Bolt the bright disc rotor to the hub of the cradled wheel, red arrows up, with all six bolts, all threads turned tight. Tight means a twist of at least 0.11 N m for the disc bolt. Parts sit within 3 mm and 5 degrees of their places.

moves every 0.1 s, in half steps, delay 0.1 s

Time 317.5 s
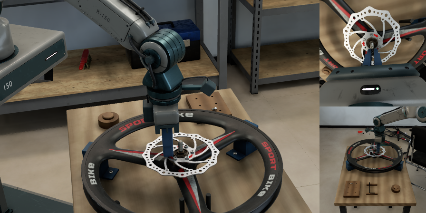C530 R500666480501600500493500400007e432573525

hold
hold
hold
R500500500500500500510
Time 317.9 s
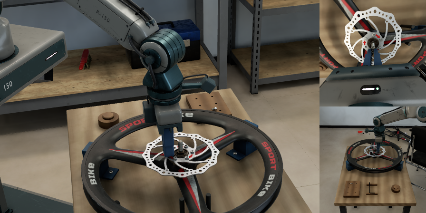C530 R500666480501600499516499401006e431574524

R500500500500500500506
hold
R500484500
R500460500
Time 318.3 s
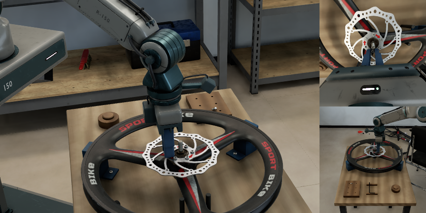C530 R500666480501600500516499401012e431574524

R500440500
R501436504500504500507
R508452515500516500500
R514476531500532500500
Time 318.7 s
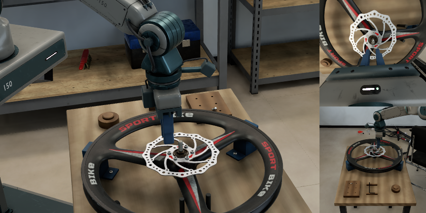C530 R500656480501600499515499401019e430569526

R521494551500554500500
R529504568500572500500
R535508578500584500500
R538510584500592500500
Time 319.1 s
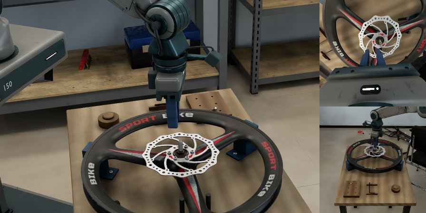C530 R504653490502600499479499402019e433564533

R536510586500594500500
R536510586499594499500
R536508586499594499500
R538508587499594499500
